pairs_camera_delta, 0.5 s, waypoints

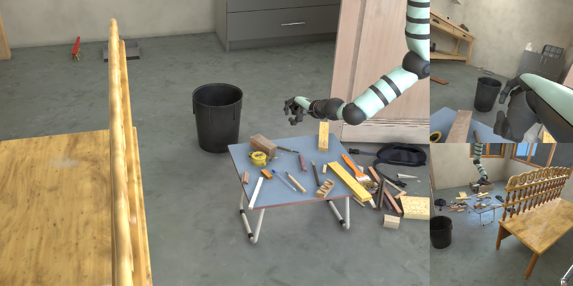R 272 -93 1824, -45 55 71, -17 -83 54, 5, tips 15 32 108, 22 61 110, 5 44 74, -11 40 66, -27 38 60. Base. Camera 1330, -2 -84 -55

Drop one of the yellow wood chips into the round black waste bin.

position x=-13 y=+63 z=+27 rotation rx=-11.5 ry=+0.8 rz=-33.1 thumb thumb_x=+0 thumb_y=+0 thumb_z=+1 index index_x=+0 index_y=+0 index_z=+0 middle middle_x=+0 middle_y=+0 middle_z=+0 ring ring_x=+0 ring_y=+0 ring_z=+1 little little_x=+0 little_y=+0 little_z=+1 | base forward=+0 left=+0 turn_left=+0.0
